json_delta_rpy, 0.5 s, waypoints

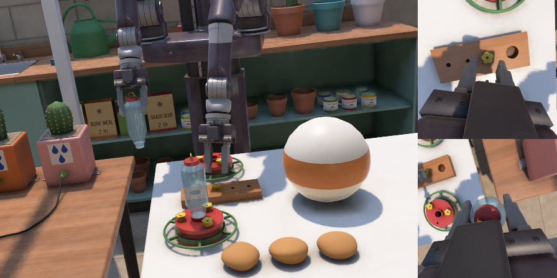R 501 -143 230, 45 5 -89, 11 -99 0, 56. L 608 109 81, 42 -6 -91, -15 -99 0, 36. Camera 1797 337 616, -92 -19 -34, -16 98 -11

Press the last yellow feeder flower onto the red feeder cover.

{"right": {"position": {"x": 0.6, "y": 0.0, "z": -0.2}, "grip": 0.52}, "left": {"position": {"x": 16.6, "y": -3.5, "z": -35.6}, "rotation": {"roll": -0.4, "pitch": -0.5, "yaw": 0.1}}}
